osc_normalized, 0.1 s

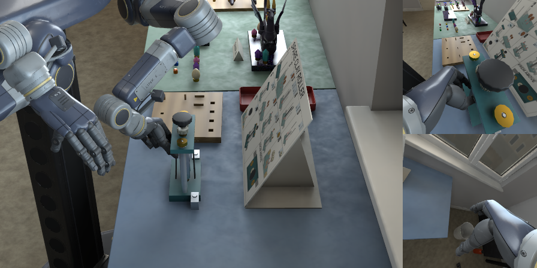R 362 -471 386, 0 0 -100, 100 0 0, 96, tips 15 -12 123, 21 106 124, 4 106 125, -13 107 122, -28 104 102. L 312 -50 103, 57 14 -81, 44 -89 15, 7, tips 15 -31 124, 16 -63 125, 7 -44 66, -10 -41 59, -21 -40 54. Base. Camera 1014 -1256 1100, -38 73 -56, 90 44 -3

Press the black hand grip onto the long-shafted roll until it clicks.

[0.000, 0.000, 0.000, 0.000, 0.000, 0.000, -1.00, 0.000, 0.000, 0.000, 0.000, 0.000, 0.000, 0.000, 0.000, 0.000, 0.000, 0.000, 0.000, 0.000, 0.000, 0.000, -0.005, -0.001, -0.002, 0.000, 0.000, 0.000, 1.00, 0.000, 0.000, 0.000, 0.000, 0.000, 0.000, 0.000, 0.000, 0.000, 0.000, 0.000, 0.000, 0.000, 0.000, 0.000, 0.000, 0.000, 0.000]
